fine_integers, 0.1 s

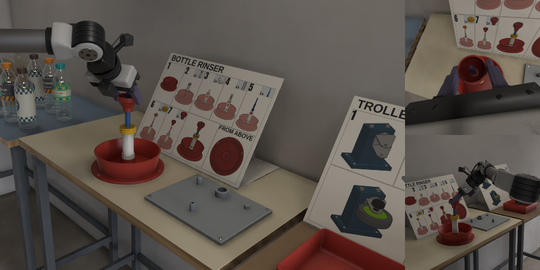R 636 393 998, 49 50 -71, 70 -71 -1, 52. Base. Camera 372 -564 1287, 42 83 -36, 90 -43 5
63589,39288,99775,-24596,-10082,-10067,5155,0,0,0

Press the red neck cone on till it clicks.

63595,39294,99304,-24640,-10099,-10006,4151,0,-1,0
